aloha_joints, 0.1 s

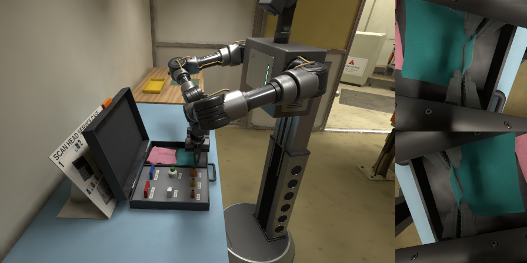R joints 78 10 -110 111 -63 -23 111, 388 -36 33, 5 17 -98, 97 -26 0, 3. L joints 80 11 -112 104 -59 -13 75, 409 38 31, -5 -17 -98, -97 26 0, 4. Torso joints 849. Base. Camera 658 955 697, -23 -85 -47, -97 24 3
[1.394, 0.188, -1.951, 1.812, -1.032, -0.221, 1.306, 0.03, 1.360, 0.181, -1.927, 1.939, -1.101, -0.403, 1.945, 0.03, 0.849, 0.000, 0.000, 0.000]

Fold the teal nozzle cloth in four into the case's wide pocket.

[1.394, 0.188, -1.951, 1.811, -1.032, -0.221, 1.305, 0.20, 1.360, 0.181, -1.927, 1.938, -1.100, -0.402, 1.944, 0.20, 0.849, 0.000, 0.000, 0.000]
